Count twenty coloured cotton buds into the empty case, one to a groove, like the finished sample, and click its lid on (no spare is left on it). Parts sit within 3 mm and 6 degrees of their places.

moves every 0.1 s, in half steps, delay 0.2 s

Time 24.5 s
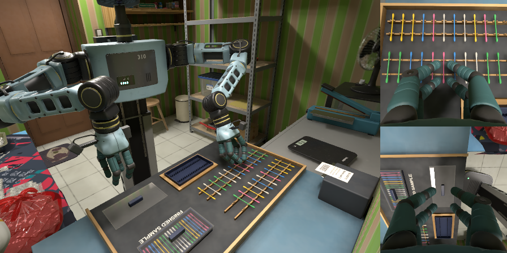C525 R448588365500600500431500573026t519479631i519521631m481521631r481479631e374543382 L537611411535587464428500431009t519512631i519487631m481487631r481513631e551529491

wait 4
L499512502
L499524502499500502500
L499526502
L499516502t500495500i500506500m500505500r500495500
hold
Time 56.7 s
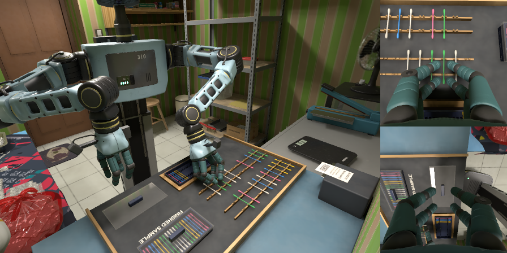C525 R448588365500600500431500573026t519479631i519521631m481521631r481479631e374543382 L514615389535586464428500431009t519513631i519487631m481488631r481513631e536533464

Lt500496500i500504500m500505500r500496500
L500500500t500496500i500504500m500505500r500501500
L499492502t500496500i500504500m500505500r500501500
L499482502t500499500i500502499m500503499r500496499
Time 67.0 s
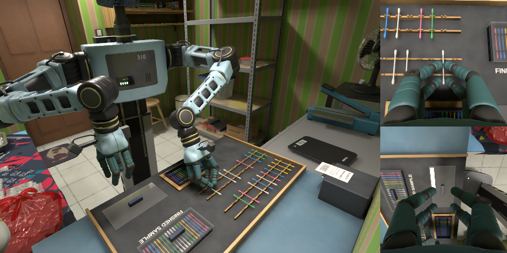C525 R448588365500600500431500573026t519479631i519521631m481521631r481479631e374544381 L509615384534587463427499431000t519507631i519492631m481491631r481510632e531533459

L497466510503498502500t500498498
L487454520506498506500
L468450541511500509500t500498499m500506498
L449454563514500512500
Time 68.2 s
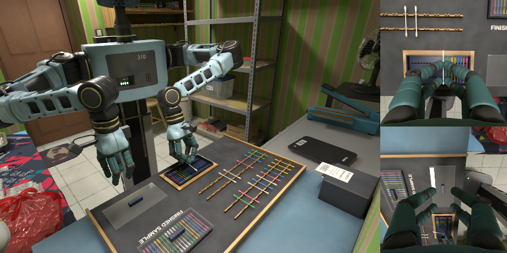C525 R448588365500600500431500573026t519479631i519521631m481521631r481479631e374544382 L491606406522595477428500431000t519506631i519493631m481491631r481508631e535528464

hold
hold
hold
L500514500
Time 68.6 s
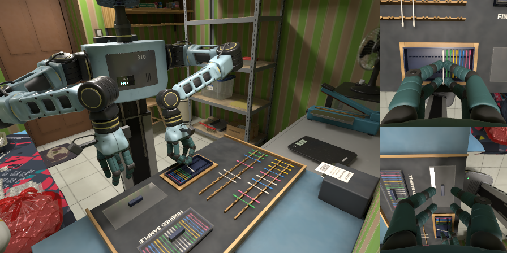C525 R448588365500600500431500573026t519479631i519521631m481521631r481479631e374544381 L489608408520596479428500431000t519506631i519493631m481491631r481508631e535530463

L500526500501502503500
L501532498
L503524499
L502514501t500500499i500501499m500503498r500497498
Lt500504500i500497500m500499499r500501499
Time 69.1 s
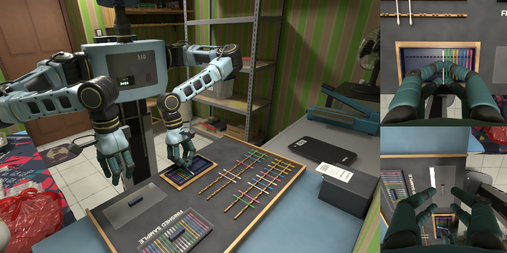C525 R448588365500600500431500573026t519479631i519521631m481521631r481479631e374544381 L489612407519596480427500431000t519506631i519493631m481491631r481508631e535532463

Lt500506501i500495501m500497500r500504500
L501496503m500496500r500504500
L501486503i500496500r500504500
L503476502i500498500
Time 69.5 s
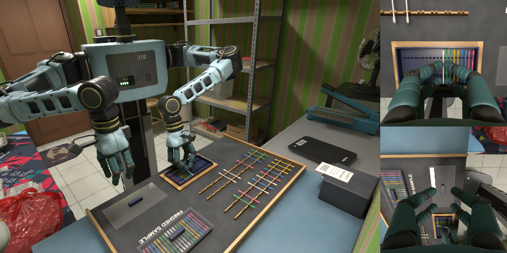C525 R448588365500600500431500573026t519479631i519521631m481521631r481479631e374544381 L489613407519596480427500432004t519510631i519490631m481489631r481510631e535532463

L515466497497500496500t500501500m500499500r500501500
L534460492494500494500e514470517
L567464482490500490500
L596472476486498488500
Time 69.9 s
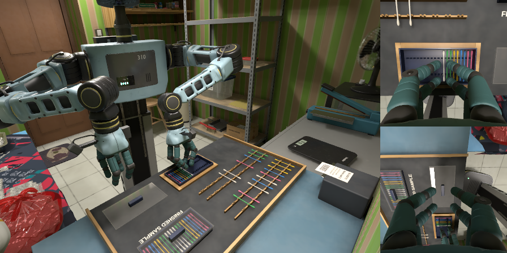C525 R448588365500600500431500573026t519479631i519521631m481521631r481479631e374544381 L491610407520596479427500432008t519512631i519488631m481487631r481513631e536530464

L615486470485498485500
L621500469484498484500
L610516472485500485500
L593528477485500485500
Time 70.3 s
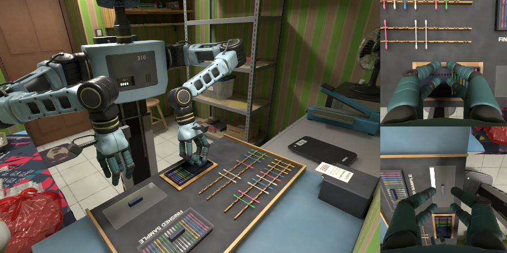C525 R448588365500600500431500573026t519479631i519521631m481521631r481479631e374544381 L504605403525593473427500431009t519513631i519488631m481487631r481513631e540527469

L563532485488500489500
L536530493
L513520498496500495500
hold
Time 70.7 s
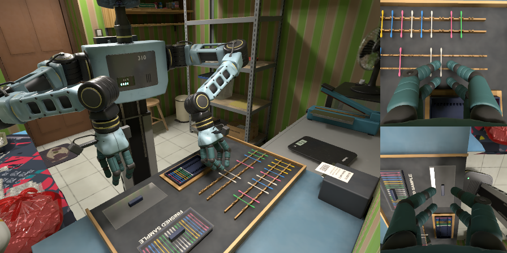C525 R448588365500600500431500573026t519479631i519521631m481521631r481479631e374544381 L521609398533588466428500431009t519513631i519488631m481487631r481513631e543529474

hold
hold
L501510503498500499500
L501520503497500498500
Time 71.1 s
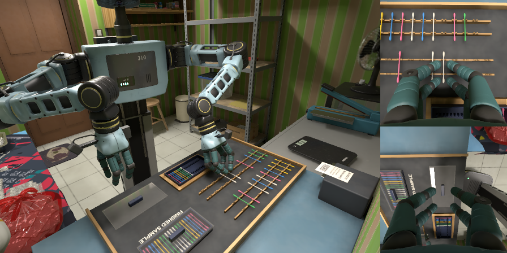C525 R448588365500600500431500573026t519479631i519521631m481521631r481479631e374544381 L523612397534587464428500431009t519513631i519488631m481487631r481513631e543530474

L501522503
L499516502t500494500i500505500m500504500r500496500
hold
L498500503t500494500i500505500m500504500r500496500
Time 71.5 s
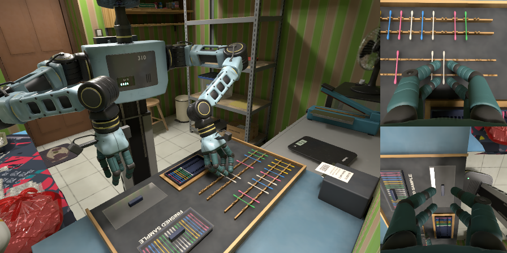C525 R448588365500600500431500573026t519479631i519521631m481521631r481479631e374544381 L523614397535586463428500431009t519513631i519488631m481487631r481513631e543532473

Lt500495500i500505500m500504500r500495500
Li500504500m500504500r500495500
L501492503t500498500i500502500m500501500r500499500
L501482503t500496498i500506497m500505498r500495498
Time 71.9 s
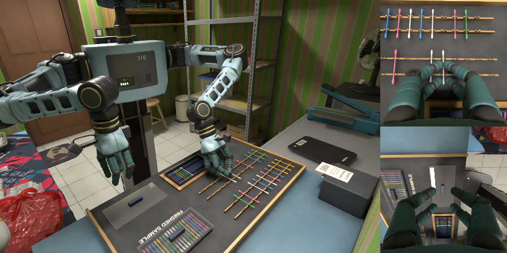C525 R448588365500600500431500573026t519479631i519521631m481521631r481479631e374544381 L523615397535586463428500431000t519506632i519492631m481490631r481510631e543532473

L493466505503500504500
L476454510506500506500t500494498i500507497m500506498r500493498
L444448522510500510500t500495498m500506498r500494498
L413452532514500512500
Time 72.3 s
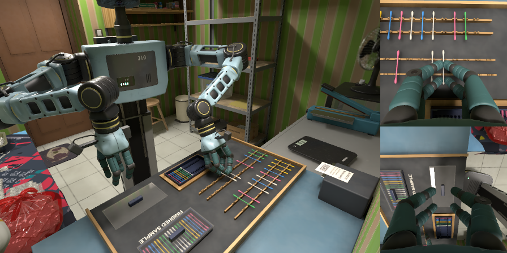C525 R448588365500600500431500573026t519479631i519521631m481521631r481479631e374544381 L522611398534587464428500431000t519505632i519493631m481491631r481509631e543530474

L391466540516500516500
L383484542517500514500t500496498
L387502542516500513500i500506497e471498458
L402514537514500512500
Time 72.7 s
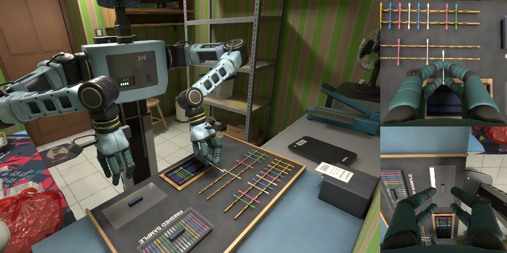C525 R448588365500600500431500573026t519479631i519521631m481521631r481479631e374544381 L511605402529591469428499431000t519505632i519493632m481491631r481508631e542527473

L430520527510500510500t500497498
L455522519509500509500
L478516511
L492510507i500505498
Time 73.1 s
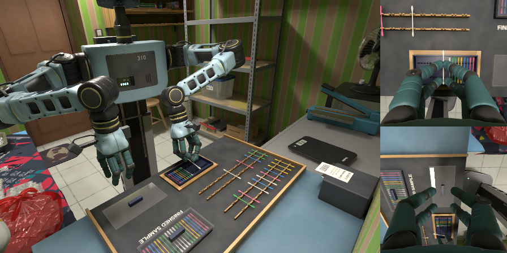C525 R448588365500600500431500573026t519479631i519521631m481521631r481479631e374544381 L493606408522595477428500431000t519505631i519493631m481491631r481508631e537528465

hold
hold
hold
L500512500t500497499
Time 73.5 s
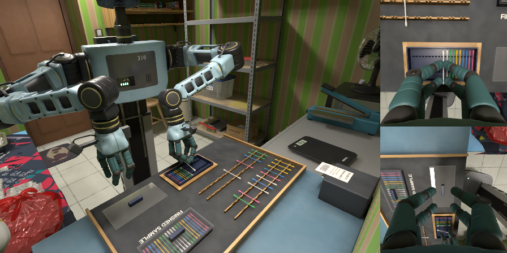C525 R448588365500600500431500573026t519479631i519521631m481521631r481479631e374544381 L491608409520596479428500431000t519505631i519493631m481491631r481508631e537529465

L501526498502502501500i500504498
L501530498
L503526499t500498499
Lt500501499i500501498m500503498r500497498
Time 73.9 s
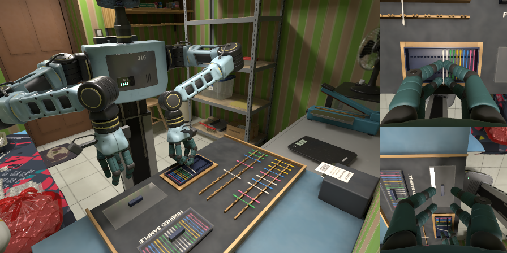C525 R448588365500600500431500573026t519479631i519521631m481521631r481479631e374544381 L491612409519596479427500431000t519505631i519493631m481491631r481508631e536531464

L502504501t500506499i500496499m500499499r500501499
Lt500509500i500492500m500496500r500504500
L499496502i500493501r500504500
L499486502m500497500
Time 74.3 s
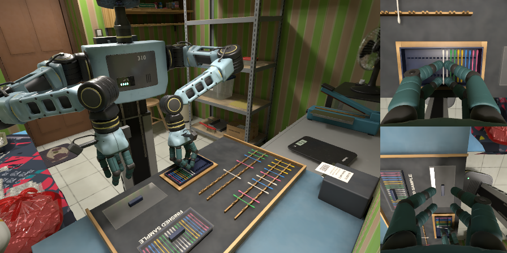C525 R448588365500600500431500573026t519479631i519521631m481521631r481479631e374544381 L491613409519596480427500432004t519510630i519490630m481490631r481510631e536532464

L502476501t500501500i500499500
L514466499497500496500
L529464498494500494500t500499500i500501500
L556468494491500491500
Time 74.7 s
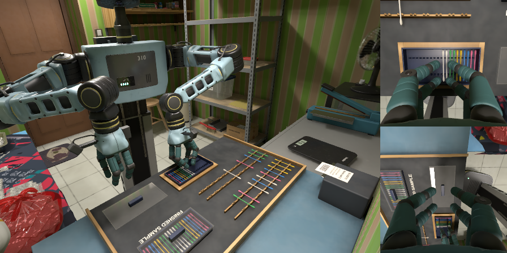C525 R448588365500600500431500573026t519479631i519521631m481521631r481479631e374544381 L492610408520596479427500432012t519514631i519486631m481487631r481513631e537530465

L579472489490498490500t500499500
L597482486488498489500
L605490485488498489500t500499500i500501500
L606500483486500488500
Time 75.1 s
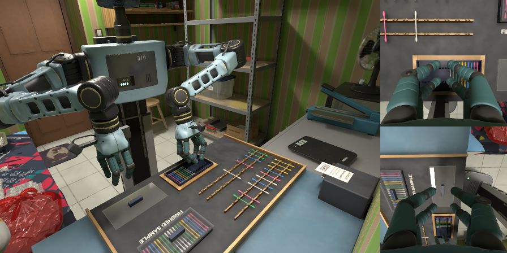C525 R448588365500600500431500573026t519479631i519521631m481521631r481479631e374544381 L503605406525593474427500431011t519513631i519487631m481487631r481513631e541527471

L602510486488500489500
L590520486489500487500
L577528490490498490500
L551530494491498491500e503508506
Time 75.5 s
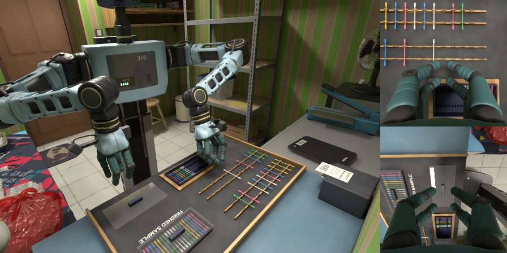C525 R448588365500600500431500573026t519479631i519521631m481521631r481479631e374544381 L519606403530590468428500431009t519513631i519487631m481487631r481513631e545527477

L529526498e503508504
L512516500496500495500e499506497
L502506501
hold
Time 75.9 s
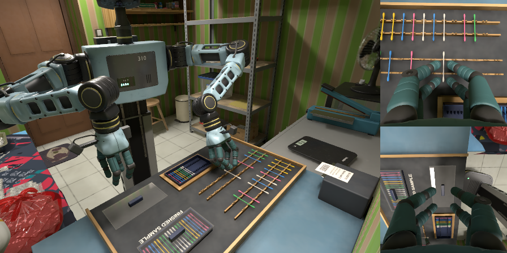C525 R448588365500600500431500573026t519479631i519521631m481521631r481479631e374544381 L528611402534587465428500431009t519513631i519487631m481487631r481513631e546530479

hold
hold
L499500502
L499506502
L499518502
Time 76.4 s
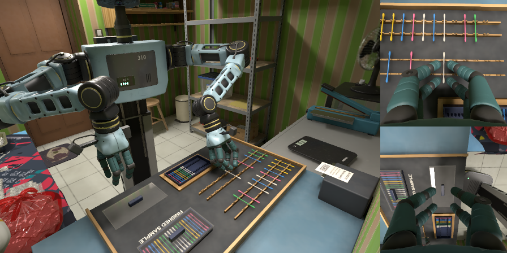C525 R448588365500600500431500573026t519479631i519521631m481521631r481479631e374544381 L528611402535587464428500431009t519513631i519487631m481487631r481513631e546530479

L499524502
L499520502
Lt500495500i500504500m500505500r500495500
hold
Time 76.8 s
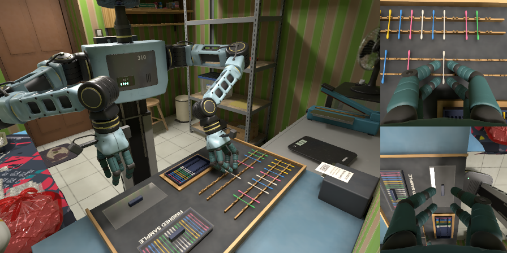C525 R448588365500600500431500573026t519479631i519521631m481521631r481479631e374544381 L528615402535587464428500431009t519513631i519487631m481487631r481513631e546532478

Lt500495500i500505500r500495500
Lt500495500i500505500m500505500r500494500
L501498503500502500500t500496500i500505500m500500499r500494500
L501488503t500499499i500502499m500503498r500497498
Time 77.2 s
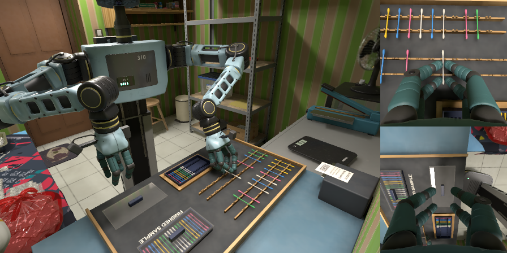C525 R448588365500600500431500573026t519479631i519521631m481521631r481479631e374544381 L527615402535587464428500431000t519507631i519492631m481490631r481509632e546532478

L498476503502500501500t500497498i500506497m500508497r500492496
L490462506503500504500t500498498i500504498m500506498r500495497
L469456510506500506500i500503498m500506498r500496498
L441454515509500509500r500496498
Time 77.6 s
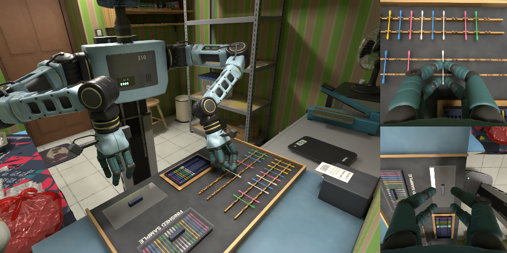C525 R448588365500600500431500573026t519479631i519521631m481521631r481479631e374544381 L527612402534587464428500431000t519506631i519493631m481491631r481508631e546530479

L419460519512500511500
L405470523512500511500e480482466
L397482525514500512500
L394494526514500512500
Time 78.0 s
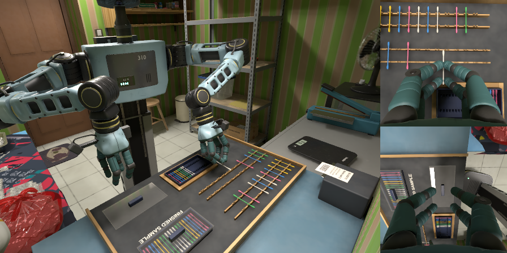C525 R448588365500600500431500573026t519479631i519521631m481521631r481479631e374544381 L516605405529591469428500431000t519506630i519493630m481491631r481508631e545527477

L399504526514500512500
L409514523512500511500
L430518518509500509500
L454522513505500507500
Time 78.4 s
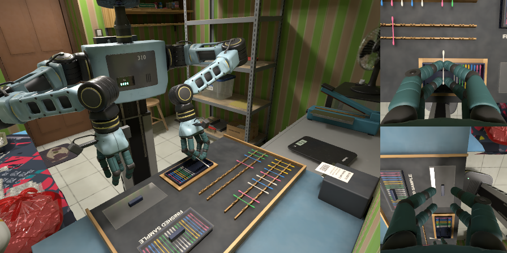C525 R448588365500600500431500573026t519479631i519521631m481521631r481479631e374544381 L500605408524594476428500431000t519506630i519493630m481491631r481508631e541526471

L476518510504500505500
hold
hold
L499500502
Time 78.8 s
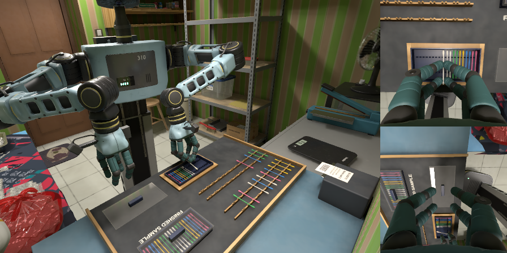C525 R448588365500600500431500573026t519479631i519521631m481521631r481479631e374544381 L492608410520596479428500431000t519506630i519493630m481491631r481508631e538529466

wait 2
L500512500
L501526498500502500500
L501530498
L503526499m500505498
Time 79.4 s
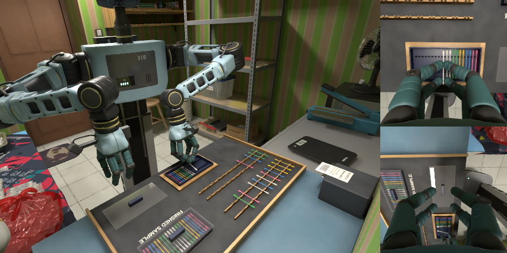C525 R448588365500600500431500573026t519479631i519521631m481521631r481479631e374544381 L492610410520596480428500431000t519506630i519493630m481491631r481508631e537530466

Lt500500499i500501500m500503499r500497499
L501504503t500504500i500497500m500499499r500501499
Lt500506501i500495501m500497500r500504500
L499496502i500495501m500496500r500504500
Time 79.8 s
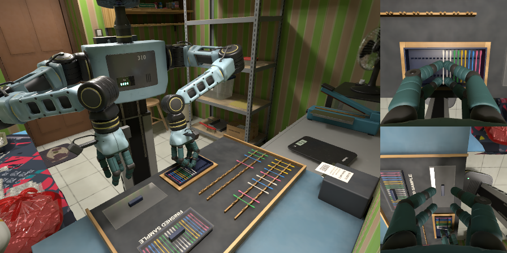C525 R448588365500600500431500573026t519479631i519521631m481521631r481479631e374544381 L493613410520596480427500432000t519507630i519493630m481491631r481508631e537532465

L499488502r500504500
L503476499i500498500m500498500
L517468494498500499500r500501500
L538464485495500497500
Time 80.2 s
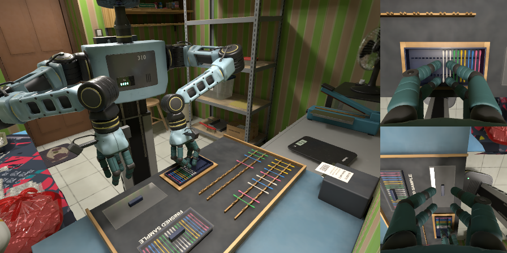C525 R448588365500600500431500573026t519479631i519521631m481521631r481479631e374544381 L492612410520596479427500432008t519512631i519488631m481487631r481513631e537531466

L568468469492500493500
L592474458491500491500e518480526
L609480449490498490500
L615488445490498490500
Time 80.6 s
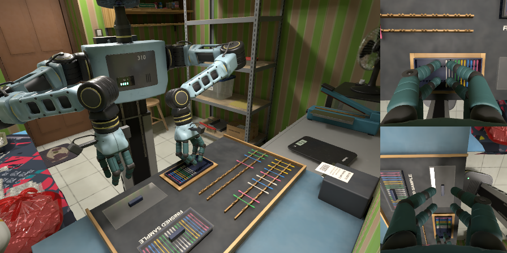C525 R448588365500600500431500573026t519479631i519521631m481521631r481479631e374544381 L502606405522595476427500432008t519512631i519488631m481487631r481513631e540528469

L616494444490500490500
L618500445490500490500
L615506445488500489500
L614510447488500489500
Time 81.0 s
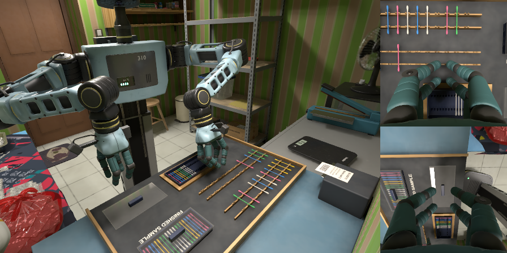C525 R448588365500600500431500573026t519479631i519521631m481521631r481479631e374544381 L522605395527592472427500431008t519512631i519488631m481487631r481513631e543528473

L605518451490500490500
L590524458489500491500
L562528471
L537526484494500494500
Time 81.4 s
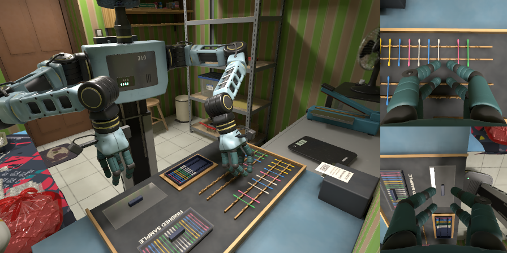C525 R448588365500600500431500573026t519479631i519521631m481521631r481479631e374544381 L538607387532589467428501431008t519512631i519488631m481487631r481513631e543530474

L515518494
hold
L499502502498500499500
hold
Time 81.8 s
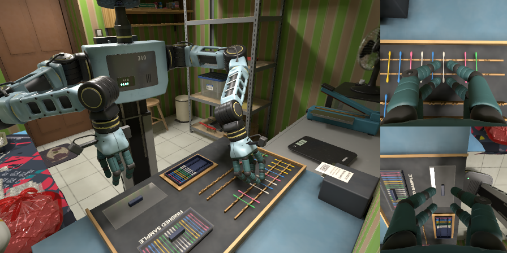C525 R448588365500600500431500573026t519479631i519521631m481521631r481479631e374544381 L545611384534587465428500431008t519512631i519488631m481487631r481513631e542533472

L499500502
hold
L499506502
L499516502498500499500
L499522502
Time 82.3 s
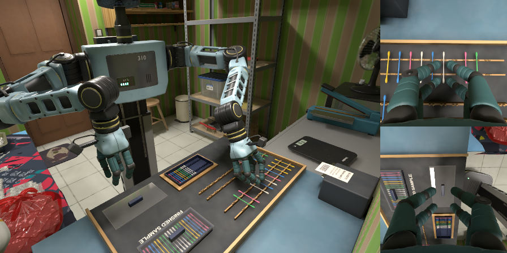C525 R448588365500600500431500573026t519479631i519521631m481521631r481479631e374544381 L545612384534587464428500431008t519512631i519488631m481487631r481513631e542534472

L498520503
Lt500495500i500505500m500504500r500495500
hold
Lt500495500m500504500
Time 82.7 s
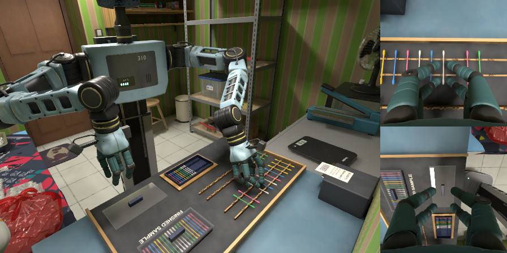C525 R448588365500600500431500573026t519479631i519521631m481521631r481479631e374544381 L545615384535586463428500431007t519512631i519488631m481487631r481512631e542535472

L501502503t500495500i500505500m500505500r500495500
L501496503i500504500m500505500r500495500e497494494
L501488503i500504500m500501500r500495500
L494476506t500497498i500504498m500504498r500495498
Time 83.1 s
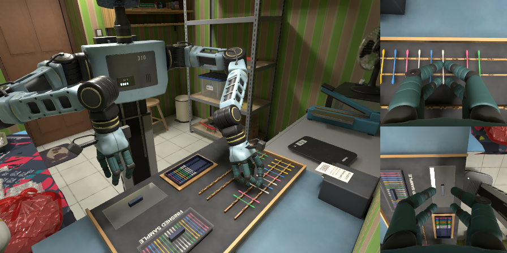C525 R448588365500600500431500573026t519479631i519521631m481521631r481479631e374544381 L545615384535586463428500431000t519506632i519492631m481491631r481509631e542535472

L482462511501500503500t500496498i500505497m500505497r500495497
L457454524504500505500
L427454540507500508500
L404462554510500510500
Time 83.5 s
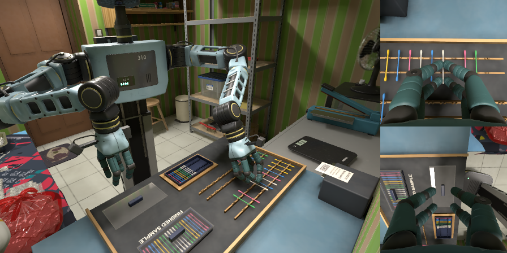C525 R448588365500600500431500573026t519479631i519521631m481521631r481479631e374544381 L542610385534587464428499431000t519505631i519493631m481491631r481508631e543532473

L390472562512500511500
L386482565513500510500
L383490565513500510500t500498498e492488489
L383496565511500509500i500504498e487488482
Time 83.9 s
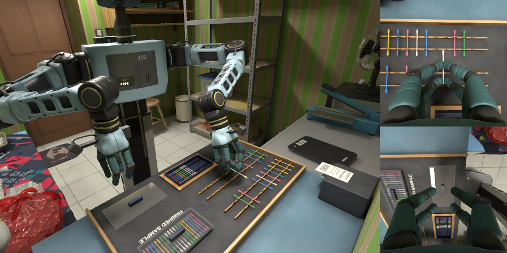C525 R448588365500600500431500573026t519479631i519521631m481521631r481479631e374544381 L528605393529590468428499431000t519505631i519493631m481491631r481508631e544529475

L382502567510500510500
L387508563510500510500
L396514559510500510500
L416518547510500508500
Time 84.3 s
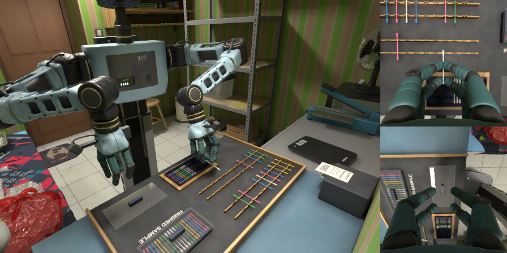C525 R448588365500600500431500573026t519479631i519521631m481521631r481479631e374544381 L506604405524593474428499431000t519506630i519493631m481491631r481508631e542527472

L443522532508500507500
L469518519t500498499
hold
hold
